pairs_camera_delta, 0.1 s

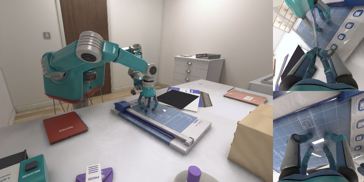R 61 93 765, 0 94 34, 30 -32 90, 43, tips 0 -29 124, 27 0 123, 0 27 124, -28 0 124. L 54 15 881, 36 76 -54, -90 14 -41, 0, tips 0 4 122, 6 0 127, 0 -8 128, -6 0 124. Camera 376, 1 -94 -34

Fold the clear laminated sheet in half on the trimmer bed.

R: position x=-1 y=+5 z=+1 rotation rx=+0.0 ry=-0.3 rz=+0.1 grip=+2 thumb thumb_x=+0 thumb_y=-3 thumb_z=+1 index index_x=+3 index_y=+0 index_z=+1 middle middle_x=+0 middle_y=+0 middle_z=+0 ring ring_x=+2 ring_y=+0 ring_z=-1 | L: position x=-2 y=+8 z=+1 rotation rx=+3.5 ry=+6.7 rz=-4.5 thumb thumb_x=+0 thumb_y=-33 thumb_z=-32 index index_x=-49 index_y=+0 index_z=-62 middle middle_x=+0 middle_y=+51 middle_z=-62 ring ring_x=+44 ring_y=+0 ring_z=-54
